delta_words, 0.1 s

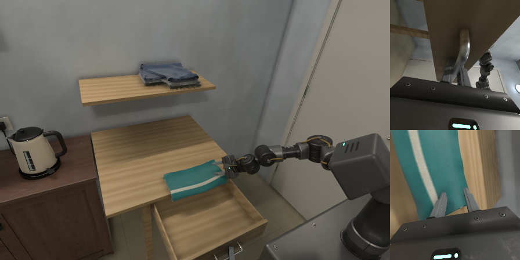R 167 772 833, -66 60 45, -31 -76 57, 40. L 215 892 466, 6 -7 100, 4 -100 -7, 12. Base. Camera 1623, 4 54 84, 100 -7 0

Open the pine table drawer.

R left 1 down 1 open 1 L left 1 open 18 B500500500
